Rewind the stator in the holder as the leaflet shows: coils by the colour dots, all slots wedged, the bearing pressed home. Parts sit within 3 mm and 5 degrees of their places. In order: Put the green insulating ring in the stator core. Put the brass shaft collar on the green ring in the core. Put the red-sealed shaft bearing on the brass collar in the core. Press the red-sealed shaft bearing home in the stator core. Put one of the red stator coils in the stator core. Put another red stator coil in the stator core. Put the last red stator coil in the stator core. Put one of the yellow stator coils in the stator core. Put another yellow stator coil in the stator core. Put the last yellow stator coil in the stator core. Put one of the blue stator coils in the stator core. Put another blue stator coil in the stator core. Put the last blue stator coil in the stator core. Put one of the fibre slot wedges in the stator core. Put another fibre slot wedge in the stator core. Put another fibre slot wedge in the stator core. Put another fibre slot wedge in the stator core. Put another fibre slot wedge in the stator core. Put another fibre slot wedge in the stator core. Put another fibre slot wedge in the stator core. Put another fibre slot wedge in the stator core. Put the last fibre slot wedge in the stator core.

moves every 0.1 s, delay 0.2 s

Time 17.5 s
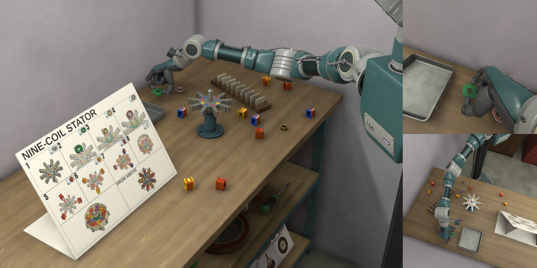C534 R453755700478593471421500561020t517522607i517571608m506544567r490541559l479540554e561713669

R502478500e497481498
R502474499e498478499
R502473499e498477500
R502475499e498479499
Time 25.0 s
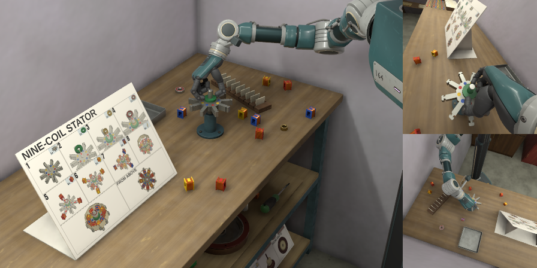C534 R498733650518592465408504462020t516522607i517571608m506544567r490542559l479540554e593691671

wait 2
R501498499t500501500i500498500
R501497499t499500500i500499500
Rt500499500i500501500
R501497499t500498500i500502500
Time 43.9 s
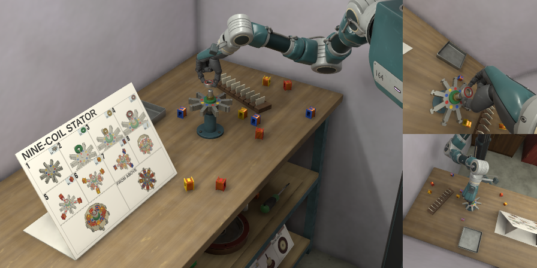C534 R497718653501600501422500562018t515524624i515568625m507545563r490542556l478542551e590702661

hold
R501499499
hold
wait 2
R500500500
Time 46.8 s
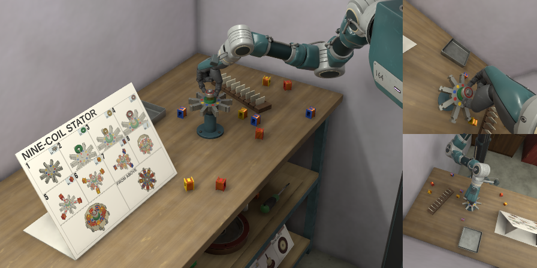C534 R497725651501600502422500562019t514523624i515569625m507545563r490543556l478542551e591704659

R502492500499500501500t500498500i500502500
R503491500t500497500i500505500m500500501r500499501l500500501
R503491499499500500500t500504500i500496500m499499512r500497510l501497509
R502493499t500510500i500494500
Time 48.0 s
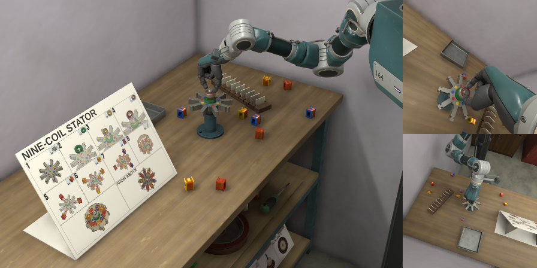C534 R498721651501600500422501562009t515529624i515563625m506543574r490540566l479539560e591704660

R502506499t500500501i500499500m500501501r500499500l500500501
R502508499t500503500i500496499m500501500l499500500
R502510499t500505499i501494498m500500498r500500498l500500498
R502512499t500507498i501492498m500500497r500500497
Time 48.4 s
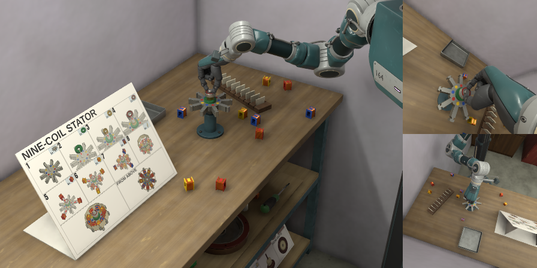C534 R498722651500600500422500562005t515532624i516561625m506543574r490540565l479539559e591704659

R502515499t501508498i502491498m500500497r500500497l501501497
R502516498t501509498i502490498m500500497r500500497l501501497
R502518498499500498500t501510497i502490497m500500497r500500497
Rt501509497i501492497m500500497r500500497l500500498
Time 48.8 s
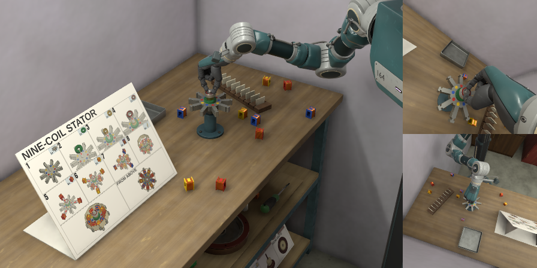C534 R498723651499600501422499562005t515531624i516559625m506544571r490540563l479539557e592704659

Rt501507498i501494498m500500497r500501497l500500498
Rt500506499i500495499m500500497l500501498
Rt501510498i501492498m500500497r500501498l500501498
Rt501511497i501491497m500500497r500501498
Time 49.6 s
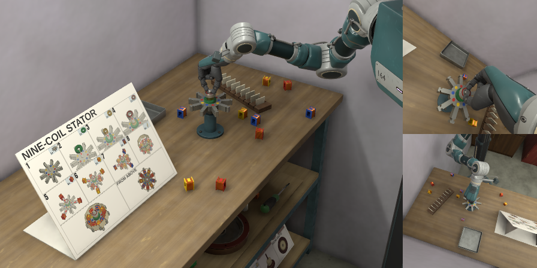C534 R498723651498600501422498563006t515530624i516558624m507544564r490541557l478541552e592705659

R501491499
R502485500
R509488505500501500500t501503499i500501500m500500502r500500501l501499501
R517494513500504500500t500490502i499513503m500499504r500499503l501499503
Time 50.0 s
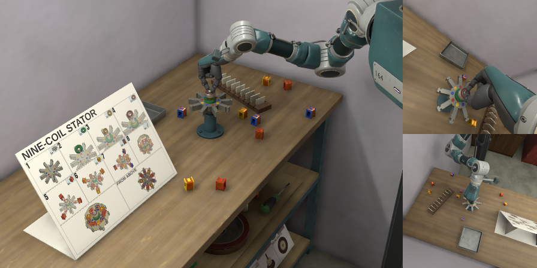C534 R497722651498600500422498563001t515534623i517554623m507545563r490542556l478542551e592704660

R527502523500507500500t499484503i498519503m500497508r500498508l501497506
R534506531500509500500t499486502i498516502m500499508r500499505l501498507
R538509534500509499500
R538510535500510499500m500501503r500500502l500500502
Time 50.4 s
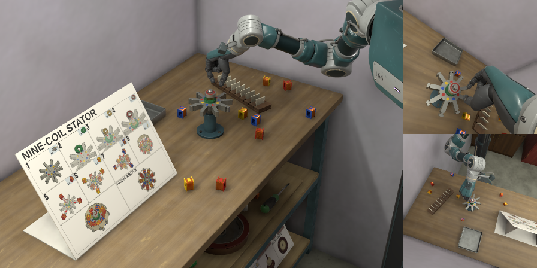C534 R505720658498600500427498568012t515527624i516567625m507543569r490540562l479539556e597704660

R538510535500510500500m500500502l500500501e539500493
R538510535501510500500t500499500r500500502e538498492
R538510535501510499500r500500502e535498491
R538510536500511499500e531499489
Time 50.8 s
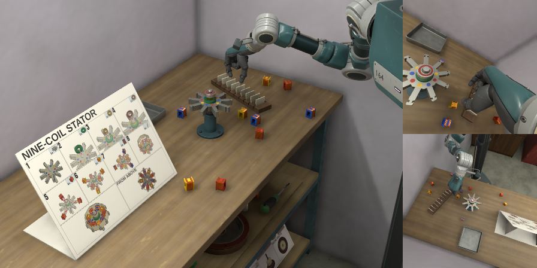C534 R521724673498600500437499577021t515522624i515572626m507543574r490540564l479539559e614705657

R538511536500511499500e529498489
R538511535500510499500e527497489
R537512534500510500500e524497489
R537513534500510500500
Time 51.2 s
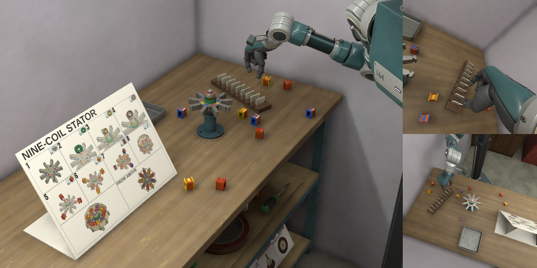C534 R538728688500600500449500586021t515522624i515572626m507543574r490540566l479539560e628704653

R537515534501511499500
R536517534501511499500
R535519533500510500500
R534521533500510500500
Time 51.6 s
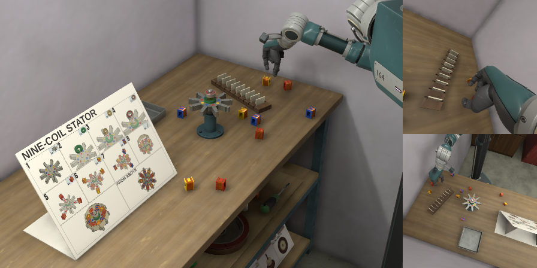C534 R554734703500600500463500593021t515522624i515572626m507543574r490540566l479539560e637703648

R532522531500510499500e507498497
R529521527501509499500
R520520518501506500500
R511518509500503500500
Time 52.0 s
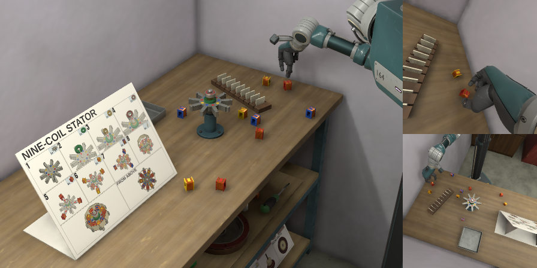C534 R568743716501600499476501597021t515522624i515572626m507543574r490540566l479539560e641703645

R504511503
hold
hold
R499499498
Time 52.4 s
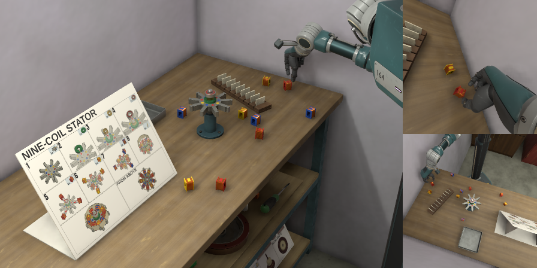C534 R573749721500600499480501598021t515522624i515572626m507543574r490540566l479539560e642704643

hold
hold
R498499498
hold
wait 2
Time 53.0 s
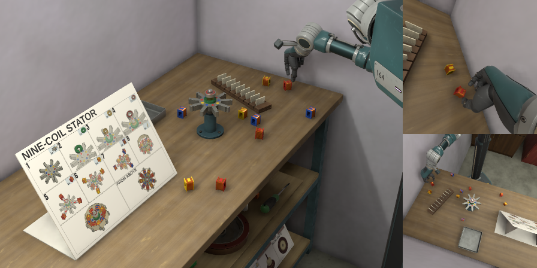C534 R572749720500600499480501598021t515522624i515572626m507543574r490540566l479539560e642704643

R499507499
R499514499t500503500i500496500
R499517498t500505500i500494500
R500513499i500494500
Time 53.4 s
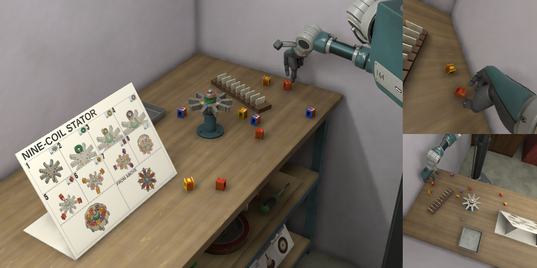C534 R572751720500600499480501598021t515522624i515572626m507543574r490540566l479539560e642704643

R500507499t500504500i500494500
Rt500504500i501494500
Rt500504500i501494500
Rt500500499i500498500
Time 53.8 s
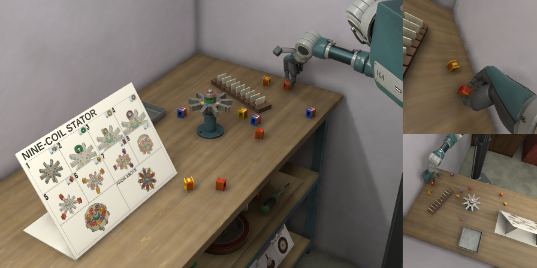C534 R572755720500600499480501598012t515527624i515565626m507543574r490540566l479539560e641706642

Rt501505499i501493498m500500499r500500499l500500499
Rt501511497i502488496m500500497r500500497l501500497
Rt501515496i502486495
Rm500500497r500500497l501501497
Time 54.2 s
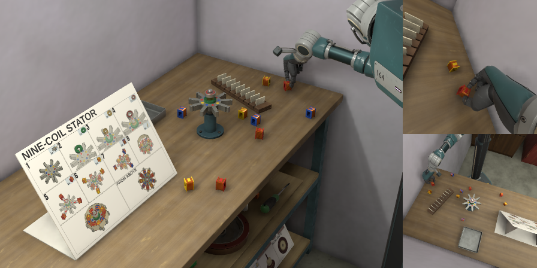C534 R572755720500600499480501598010t515527624i516562626m507543573r490540565l478539559e640706642

R499498498t502516496i502487496m500500497r500500497l501500497
R497492496m500500497l500500498
R493485493501498500500t502515496m500500497r500500497l500500498
R483481484501494500500
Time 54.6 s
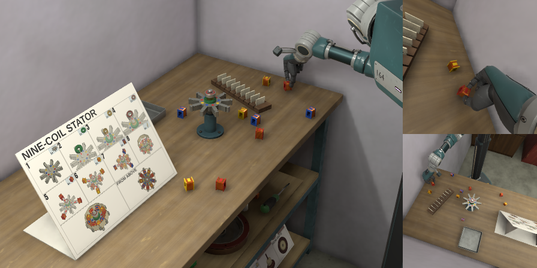C534 R572755720501600499480501598009t515529624i516562625m507543569r490540561l479539555e640706642

R473482475500491500500i502486495m500500497r500501497l500501498
R466484468499490501500
R463485465499489501500m500500497r500501498l500501498e492501507
R462486464499488501500e490500509
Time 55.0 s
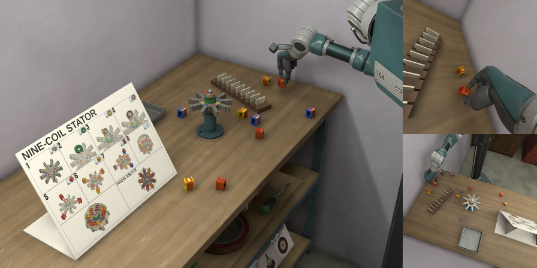C534 R564748713500600500471500596009t515529624i516562625m507544566r490540558l478540553e641705642

R462486464499488501500
R462485464499488501500m500501499r500501499l500501499
R463486464500488500500
R462486465500488501500
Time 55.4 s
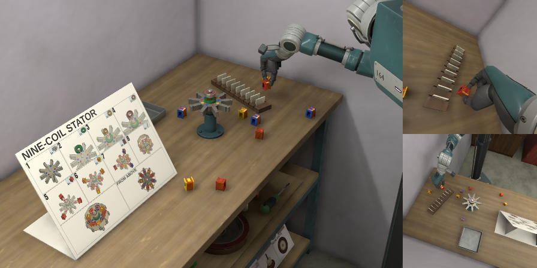C534 R548742699499600498456501590009t515529624i516562625m507544564r490541557l478541551e637706645

R462486465499489501500r499502499
R462485464499489501500e474500514
R463486464499488501500
R466488467499489501500
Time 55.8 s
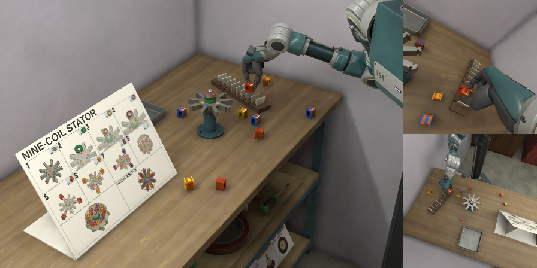C534 R532736684498600498442501581009t515529624i516562625m507545563r490543556l478542551e628708648

R469490470499490500500
R476495476499493500500
R483500483
R492501491
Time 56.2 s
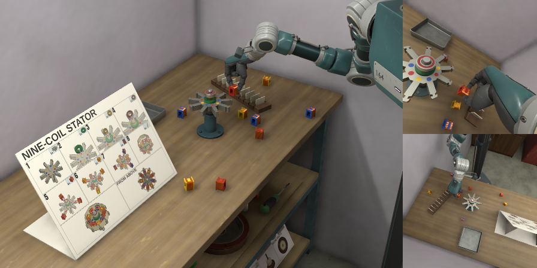C534 R518732672498600497430501571009t515529624i516562625m507545563r490543556l478542551e617708653

hold
hold
hold
hold
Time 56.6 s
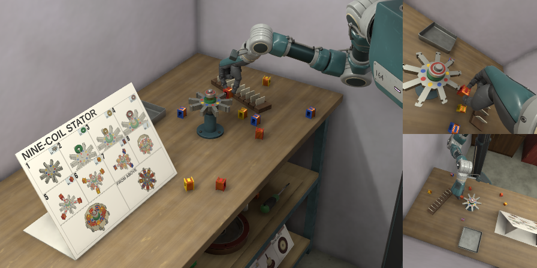C534 R514732669498600496429502570009t515529624i516562625m507545563r490543556l478542551e613709654

hold
R501500499
R502500499
hold
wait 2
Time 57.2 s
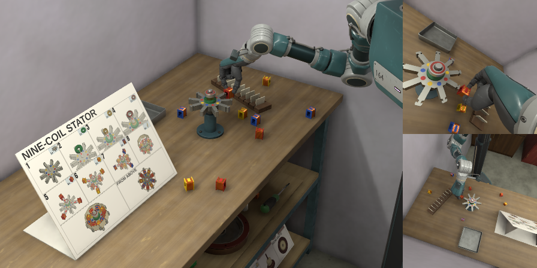C534 R515732669498600496429502570009t515529624i516562625m507545563r490543556l478542551e613709653

R500499499500499500500
R499499498501499500500
R498500497501499500500
R497500495
R497499495
R497499495
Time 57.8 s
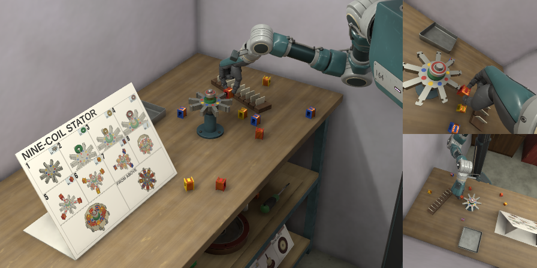C534 R514732668498600497428501570009t515529624i516562625m507545563r490543556l478542551e613709653

R497499495
R497500495
R497499495
R496499495
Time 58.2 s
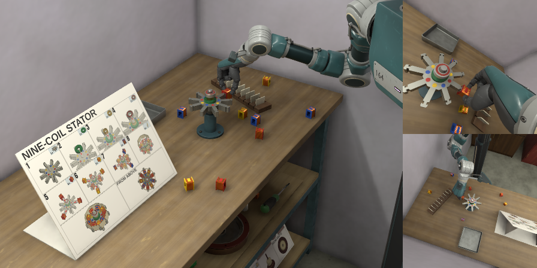C534 R513732666498600497428501569009t515529624i516562625m507545563r490543556l478542551e611709653

R496499495
R497500495
R497500495
R497499495
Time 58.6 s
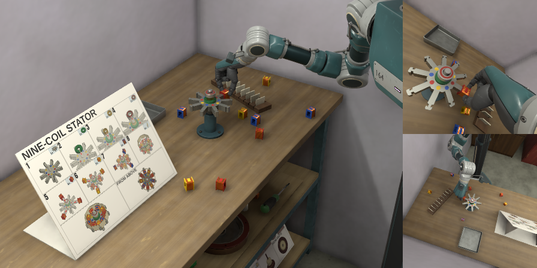C534 R511732665498600497428501570009t515529624i516562625m507545563r490543556l478542551e609710653

R496499495
R496499495
R497499495
R498499495
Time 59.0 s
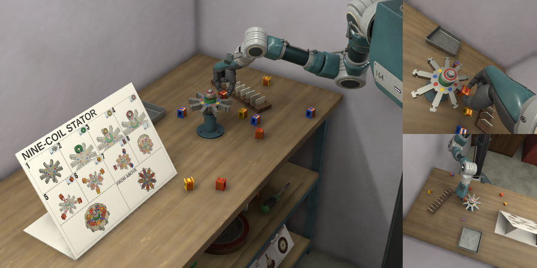C534 R509732663498600497428501569009t515529624i516562625m507545563r490543556l478542551e607710653

R498499496
R498499496
R498500497
R499500497
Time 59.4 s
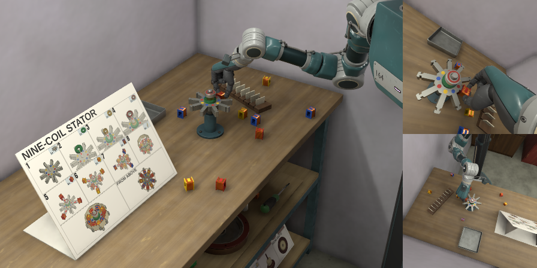C534 R508732661498600497428501569009t515529624i516562625m507545563r490543556l478542551e606710653

hold
R500499498
hold
hold
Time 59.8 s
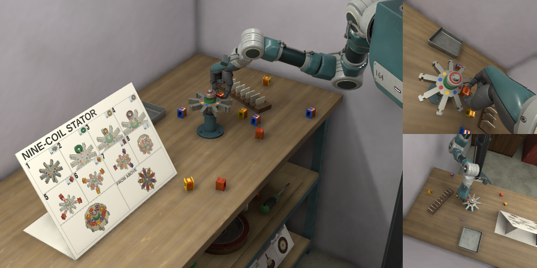C534 R507732661498600497428501570009t515529624i515562625m507545563r490543556l478542551e605710652

Rt502511497i501490497
R500499498t501504499i501496499
R500498498t500499500i500501500e500497504
R500497499t500499500i500501500
R500495499t500498500i500501500
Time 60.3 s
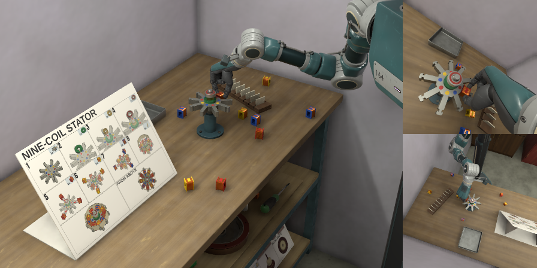C534 R507732661498600497428501570010t515529624i515563625m507545563r490543556l478542551e605711652

R500492499i500501500
R501488500501500500500
R501485500501499500500t500498500i500503500m500500501r500499501l500500501
R501481500501496500500t501495500i500507500m500499505r500498504l500498504
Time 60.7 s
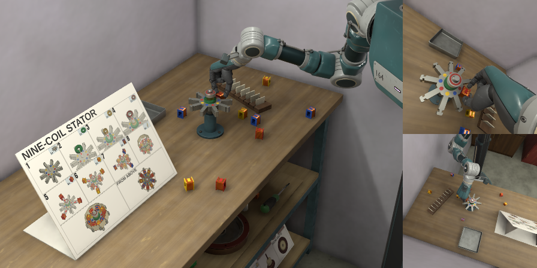C534 R507730660498600497428501569013t515526624i515565626m507545563r490543556l478542551e604710654

R501478498500491500500m499500506r500499503l500499503
R501476492500486500500t500497500m499500506r500498506l501498505
R501476484500483500500m500500506r500499504l501500503
R501482474500481500500m500499504r500500504l500500503
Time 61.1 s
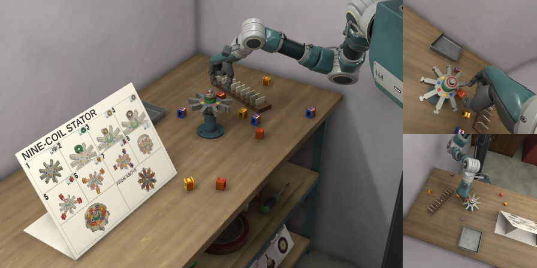C534 R507723660498600497424500565020t515523624i515571626m507544567r490542559l478540554e603707656

R501489467501480500500m500500503r500500502l500500502
R501496463500480500500r500500502
R501498463500480500500r500500502l501500501
R501499463500480500500m500500501r500500502l501500501
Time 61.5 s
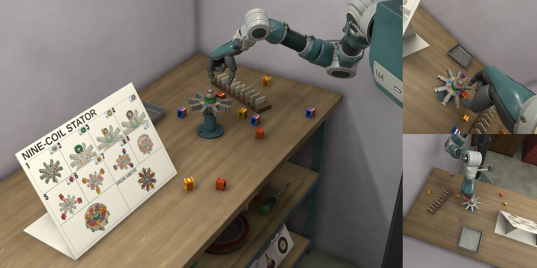C534 R507716651499600498410500543021t515521624i515572626m506543573r490541563l478540557e602704660

R501499463500480500500
R501500463500480500500
R501499463500480500500l500499501e491493507
R501500463500480500500
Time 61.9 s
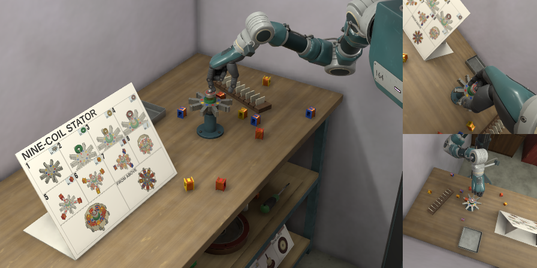C534 R507716636500600498401501515021t515521624i515572626m506543574r490541566l479540559e600703661

R501501464500480500500
R501503464500480500500
R501504464500480500500
R502508464500480500500
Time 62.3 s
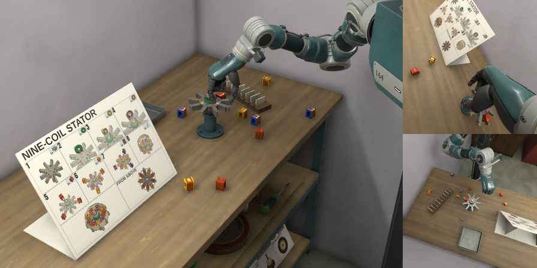C534 R506716621501600499401501486021t515521624i515572626m506543574r490541566l478539560e595700664

R502511465500480500500
R501515467499481500500
R501517468499481501500
R502520470500480501500
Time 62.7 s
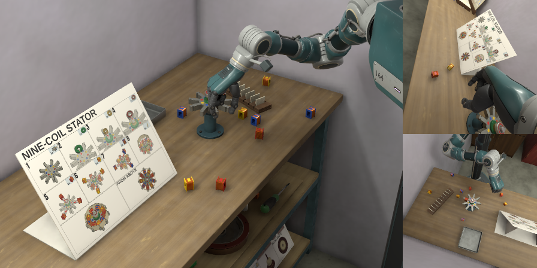C534 R506719606501600500409501458021t515521624i515572626m506543574r490541566l478539560e588699664

R502522472500480500500
R501524473500480500500
R501525474499480501500
R501525474499480501500
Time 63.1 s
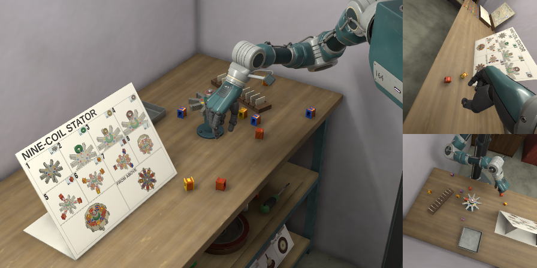C534 R506727594501600501425501434021t515521624i515572626m506543574r490541566l478539560e583700662

R502525475500481500500
R502525476500481500500
R501524478500483501500
R501522484500488501500
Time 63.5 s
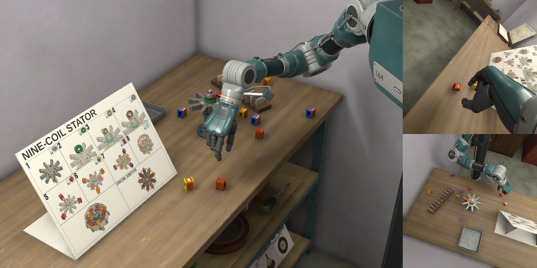C534 R506738583501600501447501415021t515521624i515572626m506543574r490541566l478539560e577702657

R501519490500493500500
R502511496
R501503498
hold
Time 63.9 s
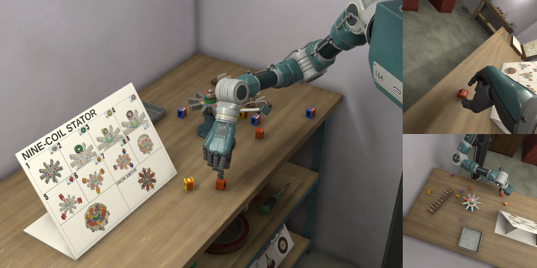C534 R506748576500600502464502407021t515521624i515572626m506543574r490541566l478539560e573705652

hold
hold
R501507500
R501514500t500502500i500496500
R502517499t500505500i500494500
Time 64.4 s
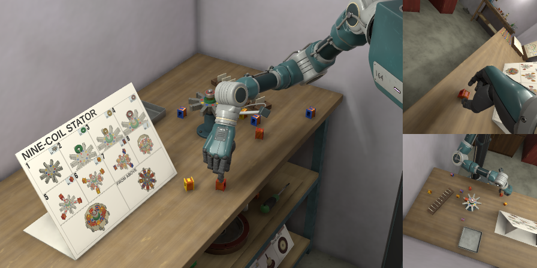C534 R506749576500600501464501407021t515521624i515572626m506543574r490541566l478539560e573706652

R501513499i500494500e505505496
R502507499t500504500i500494499
Rt500504500i500494500
R501500500i500495500
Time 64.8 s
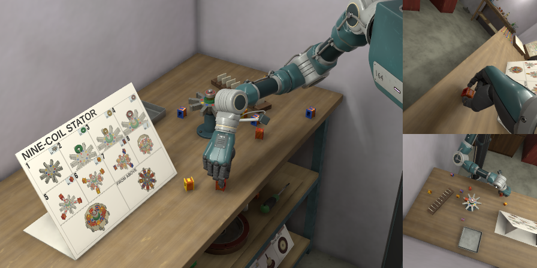C534 R506755576501600501464501407014t515526624i515567626m506543574r490541566l478539560e575707651

Rt500499500i500499500
Rt501505499i501495498m500500499r500500499l501500499
Rt501511497i501490496m500500497r500500497l501501497
Rt501515496i502487496
Rm500500497r500500497l501500497
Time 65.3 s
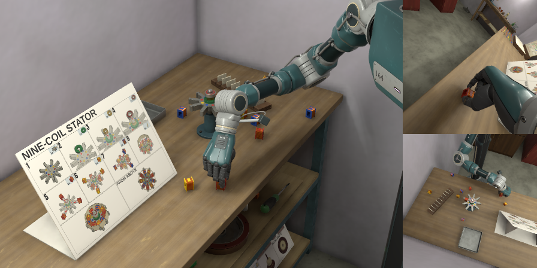C534 R506755576501600501464501407011t515527624i516563625m506544574r490541566l478539560e575708650

R501498500m500500497r500500497l501500498
R501491501500501501500i502487496m500500497l501500498
R501484504500503501500m500500497r500500497l500500498
R501482513500509500500
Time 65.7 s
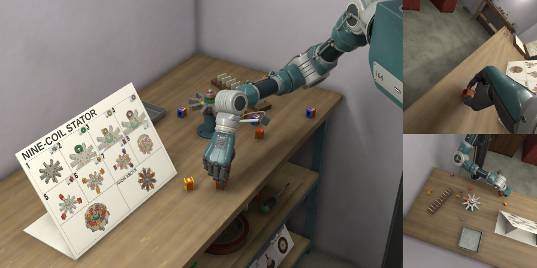C534 R506755576501600501464501407009t515529624i516562625m506544570r490541562l479539556e575708650

R501483522500514500500m500500497r500501497l500500498
R500484528500517501500
R500484531501518501500m500500497r500501498l500501498
R500485532501519501500e521493515
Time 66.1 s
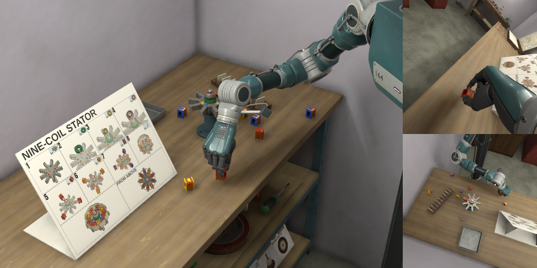C534 R506749581500600501454501411009t515529624i516562625m507544567r490541559l479539554e578705655

R500486532501519500500e522494512
R500486532501519500500m500501498r500501499l500501499e521494510
R499486533501518501500e520494509
R500486533501518501500
